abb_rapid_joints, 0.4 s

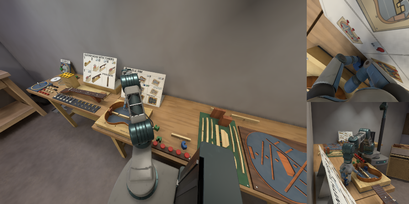R joints 67 -15 45 71 1 65 127, 425 -533 38, 0 0 -100, -100 -2 0, 37, tips 0 -14 158, -24 0 99, 0 43 158, -126 0 136. Torso joints 577. Base. Head -69 43. Camera -31 85 694, 26 -68 -68, -94 -35 0
MoveAbsJ [66.8,-15.2,44.6,70.6,0.5,64.7,126.9], vmax, fine, tool0;
g_MoveTo 37.3;
Set_thumb [0.0,-13.7,157.8];
Set_index [-23.6,0.0,98.6];
Set_middle [0.0,42.5,158.1];
Set_ring [-126.0,0.0,135.7];
Set_torso [576.7];
Set_base [0.0,0.0,0.0];
Set_head [-69.3,43.1];

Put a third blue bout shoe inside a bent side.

MoveAbsJ [66.3,-14.5,42.4,69.3,0.6,68.2,126.2], vmax, fine, tool0;
g_MoveTo 22.7;
Set_thumb [0.0,-7.0,154.0];
Set_index [-23.5,0.0,99.3];
Set_middle [0.0,30.7,155.1];
Set_head [-69.2,43.1];
